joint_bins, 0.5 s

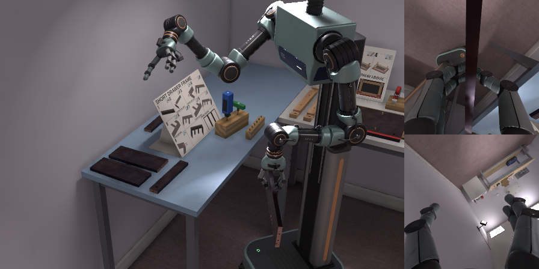R joints 45 -5 95 39 -94 -87, 667 -45 531, 51 70 -51, -49 72 49, 119, tips 0 -69 146, 12 68 147, -12 67 146. L joints -20 4 122 4 -102 162, 309 250 120, 0 0 -100, 94 -34 0, 8, tips 0 12 144, 12 -13 146, -12 -13 146. Torso joints 932. Base. Camera 1076 1625 1270, -28 -81 -51, -94 33 0

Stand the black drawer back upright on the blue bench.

128 127 129 126 127 128 242 128 128 128 128 128 128 128 128 128 127 130 128 130 129 129 0 128 128 128 128 128 128 128 128 128 128 153 39 70
